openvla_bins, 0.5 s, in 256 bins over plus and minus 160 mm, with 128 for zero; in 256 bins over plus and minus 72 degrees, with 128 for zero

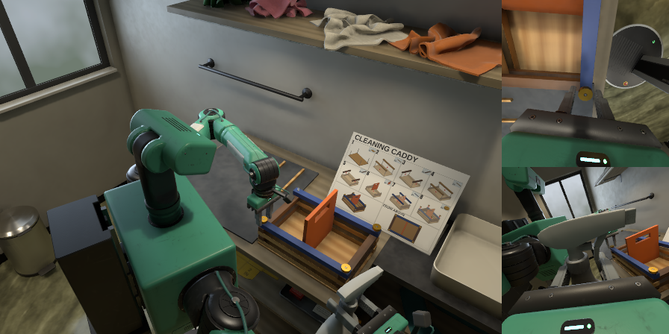R 194 282 757, -61 -47 64, 78 -24 57, 51. L 44 174 1203, 1 79 62, -73 43 -53, 37. Base. Camera 1000, -2 -79 -61

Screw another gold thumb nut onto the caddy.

128 128 128 128 128 128 107 128 128 128 127 49 67 86 128 128 128
